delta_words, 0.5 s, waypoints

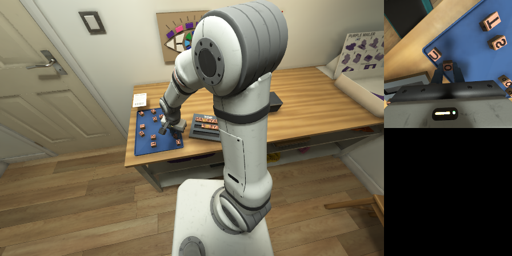R -85 589 390, 0 100 0, -94 0 33, 23. Camera 620, 0 80 59, 100 0 0

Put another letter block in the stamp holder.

R right 12 up 48 away 6 cw 8 close 23
